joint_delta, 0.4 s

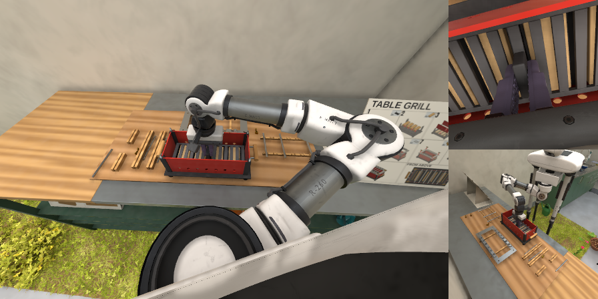R joints 77 101 -82 133 -77 88 76, 578 -55 80, 0 0 -100, 33 95 0, 12. Torso joints 612. Base. Head -16 53. Camera 242 -21 536, 58 -17 -80, -28 -96 0

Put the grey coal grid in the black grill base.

R500500499499500500499512 B500500500 E501500
